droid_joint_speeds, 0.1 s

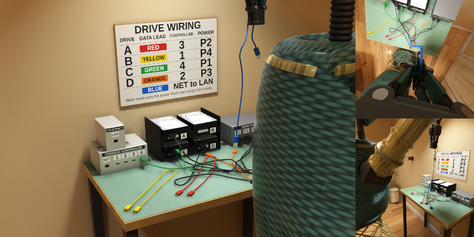R joints 158 46 53 113 -39 -94 61, 521 -204 508, -9 2 -100, -13 -99 -1, 3. Torso joints 597. Base. Camera -493 692 619, 82 -49 -30, -52 -85 -3

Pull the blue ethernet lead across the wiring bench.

[0.03, 0.32, -0.14, -0.07, -0.23, -0.23, -0.25, 1.00, -0.003, 0.000, 0.000, 0.00]
